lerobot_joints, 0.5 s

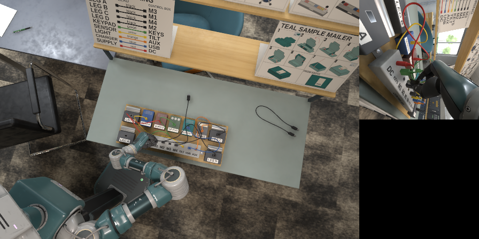R joints 77 28 -128 122 8 -102 75, 446 -123 965, 33 -66 -68, 91 40 5, 0, tips 15 36 124, 16 57 125, 6 45 62, -10 43 56, -22 42 51. Torso joints 845. Base. Camera 453 -284 2155, 13 9 -99, 54 -84 -1
{"j1.pos": 77.2, "j2.pos": 28.4, "j3.pos": -128.0, "j4.pos": 122.3, "j5.pos": 8.1, "j6.pos": -102.3, "j7.pos": 75.4, "grip.pos": 0, "thumb_x.pos": 15.4, "thumb_y.pos": 36.2, "thumb_z.pos": 123.6, "index_x.pos": 16.0, "index_y.pos": 57.0, "index_z.pos": 125.0, "middle_x.pos": 6.2, "middle_y.pos": 44.9, "middle_z.pos": 62.5, "ring_x.pos": -10.3, "ring_y.pos": 43.2, "ring_z.pos": 55.9, "little_x.pos": -22.0, "little_y.pos": 42.1, "little_z.pos": 50.8, "t1.pos": 845.3, "forward.pos": 0.0, "left.pos": 0.0, "turn_left.pos": 0.0}

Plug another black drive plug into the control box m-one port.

{"j1.pos": 78.1, "j2.pos": 27.9, "j3.pos": -128.3, "j4.pos": 121.4, "j5.pos": 8.9, "j6.pos": -101.2, "j7.pos": 75.7, "grip.pos": 0, "thumb_x.pos": 18.7, "thumb_y.pos": 64.0, "thumb_z.pos": 110.8, "index_x.pos": 21.9, "index_y.pos": 28.9, "index_z.pos": 111.0, "middle_x.pos": 6.1, "middle_y.pos": 44.4, "middle_z.pos": 63.3, "ring_x.pos": -10.5, "ring_y.pos": 43.1, "ring_z.pos": 55.7, "little_x.pos": -21.4, "little_y.pos": 41.5, "little_z.pos": 51.3, "t1.pos": 845.4, "forward.pos": 0.0, "left.pos": 0.0, "turn_left.pos": 0.0}
